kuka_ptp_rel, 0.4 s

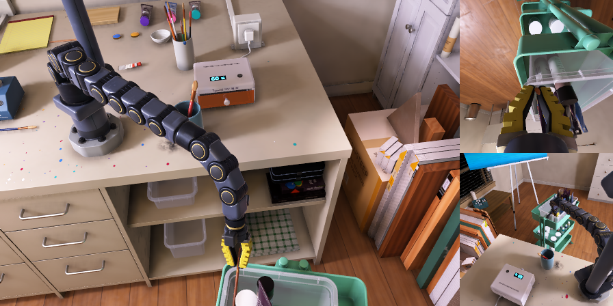R joints 15 32 -9 2 -22 22 79, 643 -89 831, 26 -31 -91, 92 37 14, 2. Camera 908 -389 1611, -45 51 -73, 78 62 -5

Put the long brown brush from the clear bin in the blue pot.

PTP_REL {A1 -0.98, A2 -4.57, A3 -1.95, A4 4.96, A5 3.03, A6 -1.76, A7 6.27}
GRIP(0.0)
